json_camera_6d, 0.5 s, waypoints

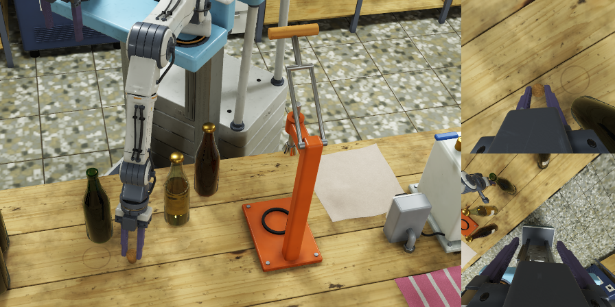R -397 -296 1596, -6 70 71, -85 -40 33, 80. L -247 248 1675, -11 85 51, -98 -19 10, 26. Camera 1414, 6 -70 -71
{"right": {"position": [-0.397, -0.296, 1.596], "rotation": [-0.516, 0.590, -0.621, -0.855, -0.402, 0.328], "gripper": 0.080}, "left": {"position": [-0.247, 0.248, 1.675], "rotation": [-0.185, 0.485, -0.855, -0.976, -0.189, 0.104], "gripper": 0.026}}

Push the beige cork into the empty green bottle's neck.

{"right": {"position": [-0.397, -0.296, 1.596], "rotation": [-0.516, 0.590, -0.621, -0.855, -0.402, 0.328], "gripper": 0.080}, "left": {"position": [-0.273, 0.096, 1.564], "rotation": [-0.269, 0.347, -0.898, -0.949, -0.255, 0.186], "gripper": 0.000}}
